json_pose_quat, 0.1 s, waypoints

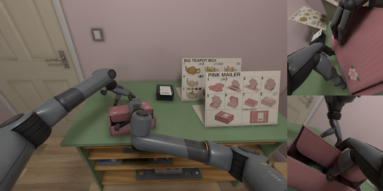R 609 41 883, 48 7 -88, 87 12 48, 78, tips 17 2 126, 28 96 125, 6 97 124, -17 94 121. L 708 98 865, 4 4 -100, -25 97 3, 96, tips 16 13 122, 28 -97 126, 6 -107 125, -18 -107 121. Base. Camera 137 -3 1321, 82 -2 -57, -3 -100 0
{"right": {"position": [0.609, 0.041, 0.883], "rotation": [0.162, 0.634, 0.732, 0.188], "gripper": 0.078, "thumb": [0.017, 0.002, 0.126], "index": [0.028, 0.096, 0.125], "middle": [0.006, 0.097, 0.124], "ring": [-0.017, 0.094, 0.121]}, "left": {"position": [0.708, 0.098, 0.865], "rotation": [0.024, -0.127, 0.991, 0.017], "gripper": 0.096, "thumb": [0.016, 0.013, 0.122], "index": [0.028, -0.097, 0.126], "middle": [0.006, -0.107, 0.125], "ring": [-0.018, -0.107, 0.121]}, "base": [0.000, 0.000, 0.000]}

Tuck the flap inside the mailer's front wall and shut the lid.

{"right": {"position": [0.610, 0.040, 0.876], "rotation": [0.155, 0.638, 0.734, 0.177], "gripper": 0.068, "thumb": [0.017, 0.000, 0.125], "index": [0.028, 0.093, 0.126], "middle": [0.006, 0.097, 0.125], "ring": [-0.017, 0.095, 0.121]}, "left": {"position": [0.708, 0.099, 0.864], "rotation": [0.024, -0.128, 0.991, 0.015], "index": [0.029, -0.105, 0.123], "middle": [0.006, -0.107, 0.124]}}
